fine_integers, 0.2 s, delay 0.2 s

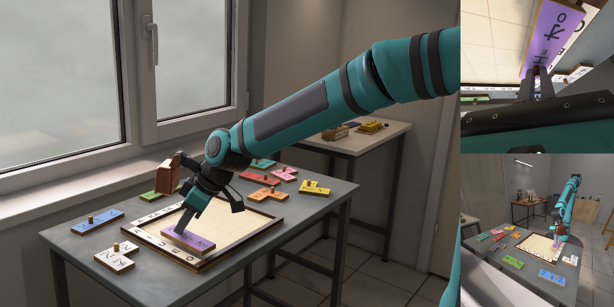R 658 100 56, 42 27 -86, -55 83 0, 11. Camera -62 665 534, 67 -67 -31, -71 -71 1
65823,9995,5634,-7575,25166,1992,1070

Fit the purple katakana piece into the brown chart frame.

65892,9902,5248,-7566,25291,2077,4
